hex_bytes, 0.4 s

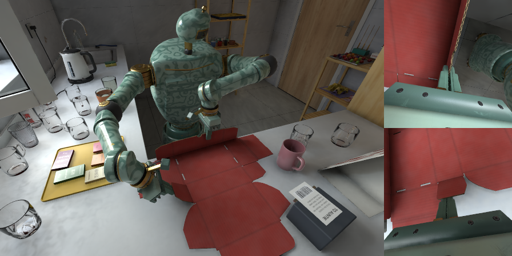R -73 535 353, 54 82 20, 34 0 -94, 0. L 65 508 599, 0 100 -1, -35 1 94, 3. Base. Camera 1369, 0 61 79, 100 1 0

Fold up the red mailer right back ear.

97887080F8127EE7C9F457FF80183F807802803FFF800800800
